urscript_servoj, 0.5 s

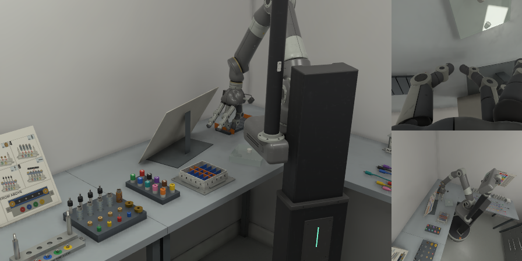R joints 7 37 15 112 -15 41 -123, 542 76 99, -6 10 -99, -51 85 12, 12, tips 0 -18 176, 30 125 157, 0 16 178, -30 123 159. Torso joints 857. Camera -1583 871 976, 89 -26 -37, -28 -96 1
servoj([0.1166, 0.6382, 0.2538, 1.9551, -0.2574, 0.7187, -2.1440])
rq_move(236)
set_thumb([0.000, -0.018, 0.176])
set_index([0.030, 0.125, 0.157])
set_middle([0.000, 0.016, 0.178])
set_ring([-0.030, 0.123, 0.159])
set_torso([0.857])

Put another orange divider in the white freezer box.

servoj([0.1165, 0.8547, 0.2323, 1.5147, -0.3568, 0.9843, -2.2641])
set_middle([0.000, 0.017, 0.178])
set_ring([-0.030, 0.126, 0.157])
